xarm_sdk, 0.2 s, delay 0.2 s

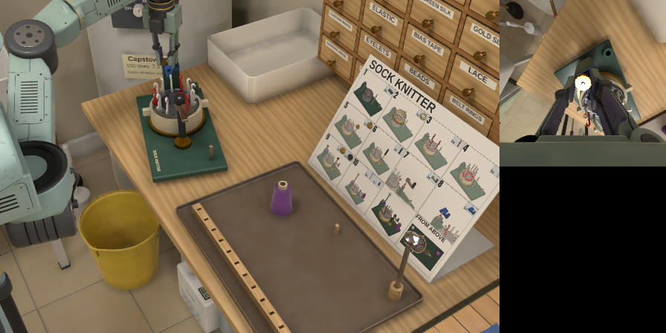R 648 471 141, 0 0 -100, 71 -70 0, 23. Base. Camera 195 -811 1016, 35 64 -68, 88 -47 2
arm.set_servo_cartesian([648.5, 471.1, 141.3, -179.9, -0.1, 45.4])
arm.set_gripper_position(161)
base.move(0.0, 0.0, 0.0)

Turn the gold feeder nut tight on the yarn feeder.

arm.set_servo_cartesian([649.9, 471.4, 141.3, -179.9, -0.2, 45.5])
arm.set_gripper_position(267)
base.move(0.1, -0.1, 0.0)
